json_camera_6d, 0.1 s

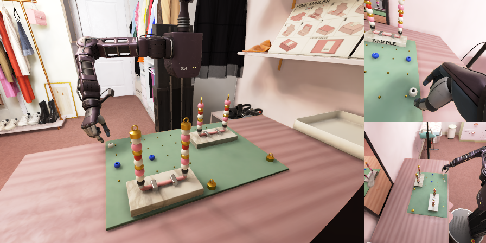R -289 58 651, 40 85 33, -11 40 -91, 20, tips 12 17 105, 13 62 106, 5 37 62, -8 33 55, -17 32 50. Base. Camera 370, 1 -91 -41
{"arm": {"position": [-0.289, 0.058, 0.651], "rotation": [0.909, -0.331, -0.254, -0.108, 0.400, -0.910], "gripper": 0.020, "thumb": [0.012, 0.017, 0.105], "index": [0.013, 0.062, 0.106], "middle": [0.005, 0.037, 0.062], "ring": [-0.008, 0.033, 0.055], "little": [-0.017, 0.032, 0.050]}, "base": [0.000, 0.000, 0.000]}

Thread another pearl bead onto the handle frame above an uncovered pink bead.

{"arm": {"position": [-0.278, 0.072, 0.652], "rotation": [0.909, -0.331, -0.253, -0.108, 0.401, -0.910], "gripper": 0.020, "thumb": [0.012, 0.016, 0.105], "index": [0.013, 0.062, 0.106], "middle": [0.006, 0.037, 0.062], "ring": [-0.008, 0.033, 0.054], "little": [-0.017, 0.032, 0.050]}, "base": [0.000, 0.000, 0.000]}
